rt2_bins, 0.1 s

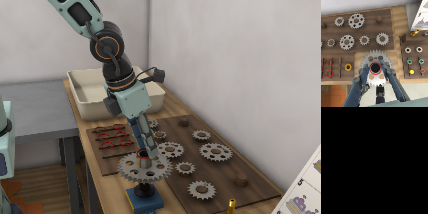R 403 -130 175, 34 7 -94, 19 -98 0, 40. Base. Camera 171 -753 574, 36 84 -41, 93 -38 3

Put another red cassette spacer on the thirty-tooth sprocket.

0 128 128 125 127 135 128 190 128 128 128
